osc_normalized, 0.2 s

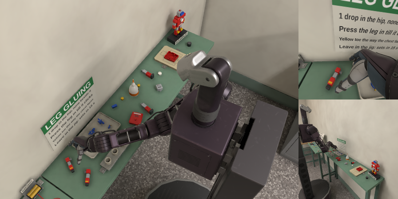R 516 114 61, 27 48 -84, 86 -51 -1, 58, tips 13 -9 104, 12 87 104, 5 36 62, -8 34 56, -18 33 50. Base. Camera -23 458 1228, 27 -51 -81, -88 -47 0

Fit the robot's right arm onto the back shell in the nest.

[-0.041, 0.078, -0.070, -0.004, -0.006, -0.029, -0.44, 0.000, 0.000, 0.000, 0.000, 0.000, 0.000, 0.000, 0.000, 0.000, 0.000, 0.000, 0.000, 0.000, 0.000, 0.000, 0.000, 0.000, 0.000]
